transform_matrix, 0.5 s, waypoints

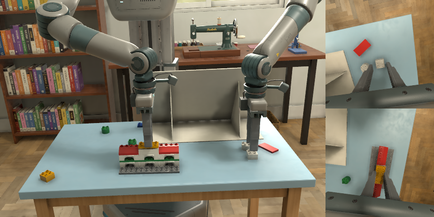R 564 113 92, 0 0 -100, 99 14 0, 25. L 477 441 51, 0 0 -100, 99 12 0, 46. Base. Camera 1476 336 557, -92 -17 -36, -17 98 -5
right matrix: -0.144 0.990 -0.003 0.564 0.990 0.144 -0.001 0.113 -0.001 -0.004 -1.000 0.092; gripper: 0.025
left matrix: -0.119 0.993 0.001 0.477 0.993 0.119 -0.001 0.441 -0.001 0.001 -1.000 0.051; gripper: 0.046
base: 0.000 0.000 0.000

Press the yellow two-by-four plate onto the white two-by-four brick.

right matrix: -0.143 0.990 -0.003 0.564 0.990 0.143 0.000 0.113 0.001 -0.003 -1.000 0.082; gripper: 0.000
